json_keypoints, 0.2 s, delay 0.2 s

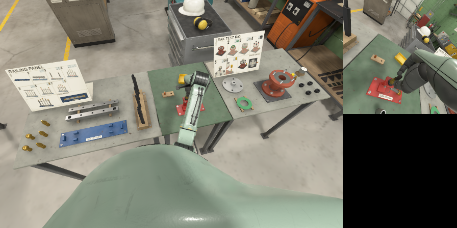R 655 -260 1060, 0 1 -100, 98 -18 0, 9, tips 20 36 149, 21 76 151, 8 52 89, -13 48 80. Base. Camera 95 -16 1791, 50 -13 -86, -24 -97 0
{"arm": {"points": [655.9, -261.1, 1179.7, 641.4, -257.7, 1059.7, 669.6, -262.8, 1059.6], "thumb": [19.7, 36.4, 148.5], "index": [21.2, 76.3, 150.6], "middle": [8.3, 52.0, 89.2], "ring": [-13.3, 48.2, 79.5]}, "base": [0.0, 0.0, 0.000]}

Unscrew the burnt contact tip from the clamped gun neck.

{"arm": {"points": [656.1, -261.1, 1178.9, 645.3, -251.1, 1058.9, 666.6, -270.6, 1058.9], "thumb": [19.6, 36.1, 149.0], "index": [21.6, 76.2, 150.1], "middle": [8.3, 52.1, 89.5], "ring": [-13.3, 48.1, 79.6]}}
